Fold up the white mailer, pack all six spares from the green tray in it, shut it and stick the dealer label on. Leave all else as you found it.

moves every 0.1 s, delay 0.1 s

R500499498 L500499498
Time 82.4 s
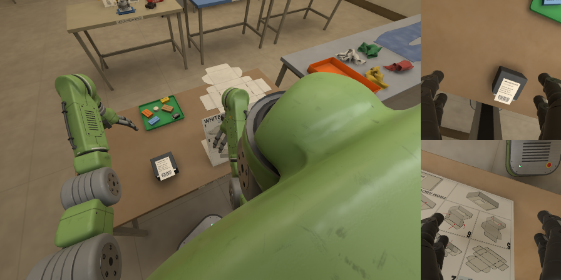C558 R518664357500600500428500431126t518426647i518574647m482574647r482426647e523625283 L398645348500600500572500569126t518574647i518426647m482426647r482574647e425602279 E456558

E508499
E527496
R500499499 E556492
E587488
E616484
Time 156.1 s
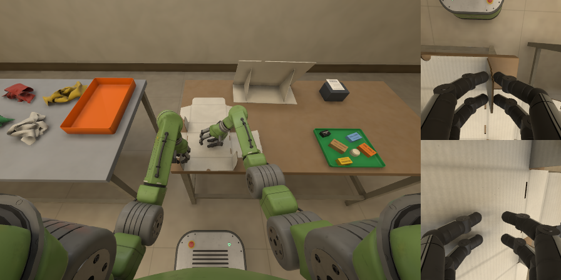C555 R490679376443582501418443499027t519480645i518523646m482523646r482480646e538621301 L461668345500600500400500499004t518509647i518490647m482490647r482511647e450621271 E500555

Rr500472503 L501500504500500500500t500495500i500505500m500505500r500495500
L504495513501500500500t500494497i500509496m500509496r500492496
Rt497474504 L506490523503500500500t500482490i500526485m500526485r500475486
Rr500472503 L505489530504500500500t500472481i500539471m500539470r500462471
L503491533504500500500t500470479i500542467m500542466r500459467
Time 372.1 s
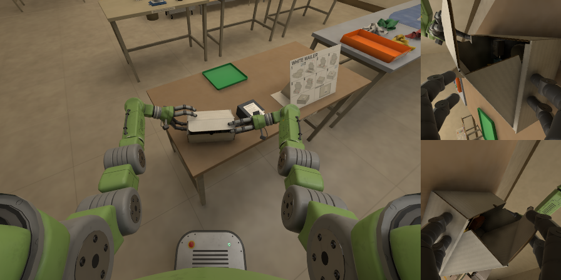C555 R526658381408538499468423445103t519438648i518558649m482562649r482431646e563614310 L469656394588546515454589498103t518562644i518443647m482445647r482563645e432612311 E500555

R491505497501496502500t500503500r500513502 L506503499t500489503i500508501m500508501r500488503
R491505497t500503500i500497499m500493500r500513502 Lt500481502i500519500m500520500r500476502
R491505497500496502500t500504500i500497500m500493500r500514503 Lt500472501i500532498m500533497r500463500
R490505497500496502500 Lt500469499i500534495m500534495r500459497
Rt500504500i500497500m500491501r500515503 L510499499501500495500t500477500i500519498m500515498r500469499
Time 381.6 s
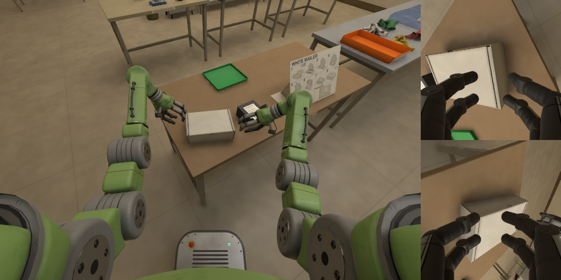C555 R536652378429570507431433471029t518477647i518523647m482523647r482477647e560617299 L457649390545589503411545507038t518529647i518475647m482475647r482526647e438603311 E500555

Lt500489496i500522493m500521493r500478493
R503500500500503501500t500503500i500497500m500497500r500503500 Lt500497500i500502500m500501500r500498500
R516504506499513506500t500507498i500490497m500490497r500511497 L500499499t500491498i500509497m500509497r500491497
R528508511499524511500t500502500i500498500m500497500r500503500 Lt500503503i500489504m500489504r500511504
R534508513499529514500t500508497i500489496m500489496r500512496 Li500493502m500493502
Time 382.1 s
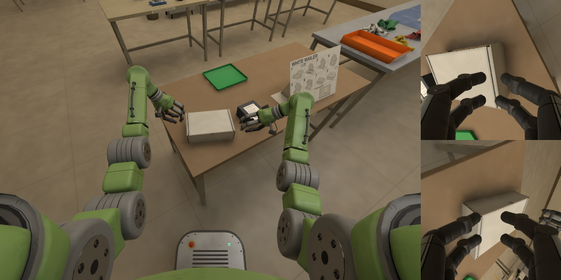C555 R539652380427568513432431477024t518480646i518520646m482520646r482480647e562618298 L457649390545589503411545507020t518520645i518484645m482484644r482515644e439603312 E500555

R534508512499531514500t500498501i500503501m500503501r500497501 Lt500505502
R533508513499531514500i500503501m500503501
R533509513499531514500
R533509514499531514500
R532509514499531514500
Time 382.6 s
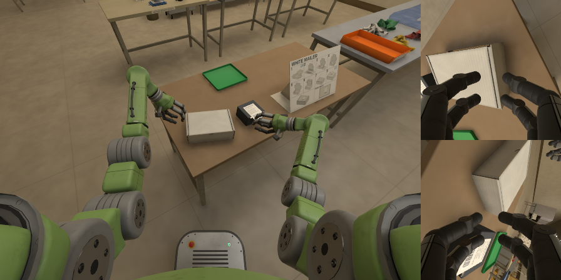C555 R557657389430550551449415513022t518481646i518519646m482519646r482481646e566627287 L457649390545589503411545507029t518523647i518478646m482478646r482523647e438603312 E500555

R533508514500531514500
R529507512500528512500
R518504507500518507500
hold
hold
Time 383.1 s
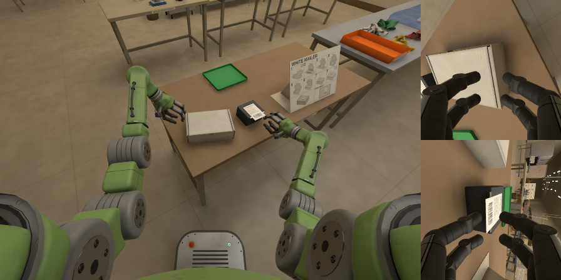C555 R573661396452538579480407532023t518480647i518520646m482519646r482481646e564633280 L457649390545589503411545507030t518523647i518478646m482478646r482523647e438603312 E500555

R499499499
hold
R498502501
R494514510500501500500
R490523518
